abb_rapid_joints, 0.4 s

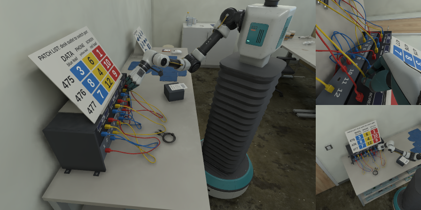R joints 26 23 87 22 -58 -58, 619 -415 183, 47 -53 -70, 75 66 0, 0, tips 19 38 124, 16 53 126, 7 45 63, -10 42 56, -22 41 51. Torso joints 448. Base. Camera 1116 294 683, -59 -56 -58, -69 72 0
MoveAbsJ [26.5,23.0,87.5,21.7,-58.5,-58.1], vmax, fine, tool0;
g_MoveTo 0.0;
Set_thumb [18.7,38.4,124.4];
Set_index [16.5,53.5,126.1];
Set_middle [6.5,44.7,62.6];
Set_ring [-9.8,42.3,56.1];
Set_little [-21.9,40.9,51.0];
Set_torso [448.1];
Set_base [0.0,0.0,0.0];

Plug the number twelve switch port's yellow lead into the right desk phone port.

MoveAbsJ [26.3,22.6,87.4,19.6,-57.8,-56.7], vmax, fine, tool0;
Set_thumb [17.9,64.9,112.5];
Set_index [21.7,26.2,113.0];
Set_middle [6.6,44.8,62.6];
Set_ring [-10.0,42.1,56.3];
Set_little [-21.2,40.1,51.6];
Set_base [0.1,-0.1,0.0];
